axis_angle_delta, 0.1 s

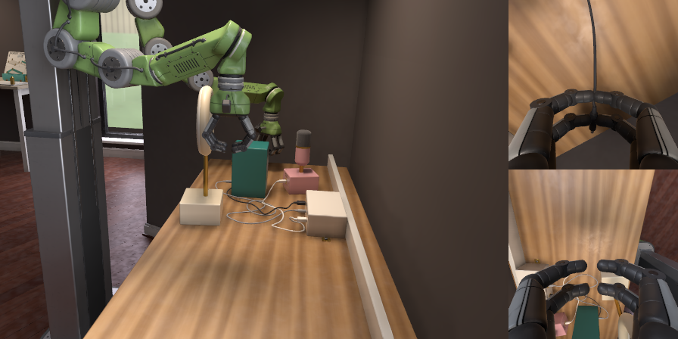R 460 -309 1029, 0 0 -100, -100 -6 0, 12, tips 18 -15 130, 18 13 130, -18 13 130, -18 -13 130. L 531 408 827, 0 0 -100, -79 61 0, 0, tips 18 7 130, 18 -6 130, -18 -9 129, -18 11 129. Base. Camera 591 -1265 1292, -7 95 -30, 100 8 4

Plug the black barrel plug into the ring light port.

right position: -0.3 -0.2 0.1; rotation: 0.61 -0.79 -0.08 0.2; gripper: 1.3; thumb: 0.0 0.0 0.0; index: 0.0 0.2 0.1; middle: 0.0 0.2 0.1; ring: 0.0 -0.2 0.1
left position: -0.2 -0.2 0.2; rotation: 0.56 -0.82 0.07 0.2; gripper: 0.1; thumb: 0.0 -1.8 -1.5; index: 0.0 2.7 -2.3; middle: 0.0 2.4 -1.9; ring: 0.0 -2.6 -1.9
base: -2.4 -2.1 0.0
